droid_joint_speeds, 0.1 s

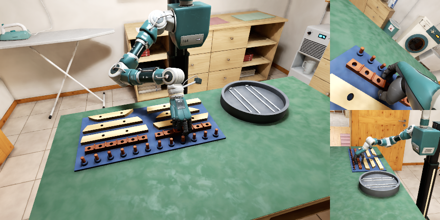R joints 39 46 -43 108 34 -78 44, 569 -181 31, -1 0 -100, 100 0 -1, 34, tips 15 22 124, 23 71 125, 6 71 125, -10 40 66, -22 39 60. Torso joints 659. Base. Camera 1127 -379 586, -78 17 -61, 24 97 -4

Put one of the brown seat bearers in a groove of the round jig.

[0.03, 0.02, -0.07, -0.01, 0.00, 0.04, 0.04, 0.75, 0.000, 0.000, 0.000, 0.000, 0.000, 0.000, 0.000, 0.000, 0.000, 0.000, 0.000, 0.000, 0.000, 0.000, 0.000, 0.001, 0.000, 0.000, 0.00]
